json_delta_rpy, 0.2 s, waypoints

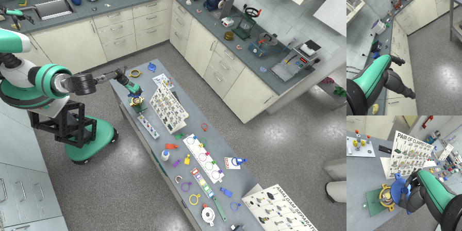R 255 -567 174, 0 1 -100, 6 -100 -1, 11, tips 17 29 107, 18 64 108, 6 45 63, -10 43 56, -22 41 51. L 465 400 325, 0 0 -100, -92 39 0, 95, tips 15 9 124, 23 -101 126, 6 -102 126, -10 -40 66, -22 -40 59. Base. Camera -384 -940 1214, 46 4 -88, 27 -96 10

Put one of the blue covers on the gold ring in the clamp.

{"right": {"position": {"x": 0.2, "y": 1.5, "z": -49.5}, "rotation": {"roll": -0.1, "pitch": 0.0, "yaw": 2.2}, "grip": 0.00, "thumb": {"thumb_x": 0.3, "thumb_y": 8.8, "thumb_z": -4.6}, "index": {"index_x": 1.8, "index_y": -11.1, "index_z": -6.0}, "middle": {"middle_x": 0.0, "middle_y": -0.7, "middle_z": -0.1}, "ring": {"ring_x": -0.5, "ring_y": -0.4, "ring_z": 0.4}, "little": {"little_x": 0.6, "little_y": -0.5, "little_z": 0.3}}, "left": {"position": {"x": -0.2, "y": -0.4, "z": 0.3}, "thumb": {"thumb_x": 0.1, "thumb_y": 0.1, "thumb_z": 0.3}, "index": {"index_x": 0.0, "index_y": -1.2, "index_z": -0.1}, "middle": {"middle_x": 0.0, "middle_y": -0.2, "middle_z": 0.0}, "ring": {"ring_x": 0.0, "ring_y": 0.1, "ring_z": 0.0}, "little": {"little_x": -0.1, "little_y": -0.2, "little_z": -0.5}}, "base": {"forward": 0.0, "left": -0.1, "turn_left": 0.0}}
